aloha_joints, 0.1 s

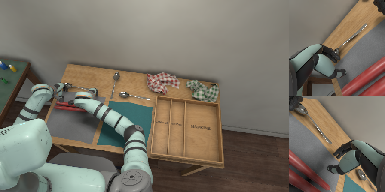R joints 53 4 -54 79 38 -102 98, 502 70 32, 0 0 -100, 100 0 0, 32, tips 13 17 104, 18 62 105, 4 62 105. L joints 20 25 -11 105 43 -93 50, 506 246 32, 0 0 -100, -100 0 0, 31, tips 12 -17 104, 18 -61 105, 3 -61 105. Torso joints 268. Base. Camera 56 -245 985, 47 3 -88, 13 -99 3
[0.352, 0.442, -0.195, 1.840, 0.756, -1.627, 0.874, 0.39, 0.012, -0.017, 0.104, 0.018, -0.061, 0.105, 0.003, -0.061, 0.105, 0.917, 0.076, -0.944, 1.381, 0.660, -1.773, 1.719, 0.39, 0.013, 0.017, 0.104, 0.018, 0.062, 0.105, 0.004, 0.062, 0.105, 0.268, 0.000, 0.000, 0.000]

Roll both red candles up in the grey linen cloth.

[0.344, 0.440, -0.205, 1.820, 0.735, -1.590, 0.863, 0.39, 0.012, -0.018, 0.104, 0.018, -0.061, 0.105, 0.003, -0.061, 0.105, 0.912, 0.076, -0.959, 1.359, 0.642, -1.736, 1.714, 0.40, 0.013, 0.016, 0.105, 0.018, 0.062, 0.105, 0.004, 0.062, 0.105, 0.268, 0.000, 0.000, 0.000]
